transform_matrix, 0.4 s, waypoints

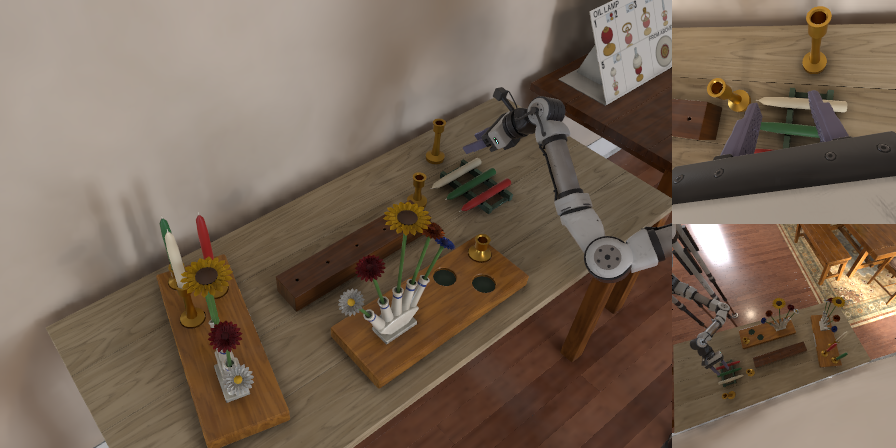R 879 189 168, 67 20 -71, 29 -96 0, 54. Base. Camera 56 1245 1202, 56 -42 -72, -60 -80 -1
matrix: 0.684 0.288 0.671 0.879 0.205 -0.958 0.202 0.189 0.700 -0.001 -0.714 0.168; gripper: 0.054
base: 0.000 0.000 0.000

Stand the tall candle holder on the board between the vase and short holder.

matrix: 0.679 0.286 0.676 0.998 0.202 -0.958 0.203 0.151 0.706 -0.001 -0.708 0.151
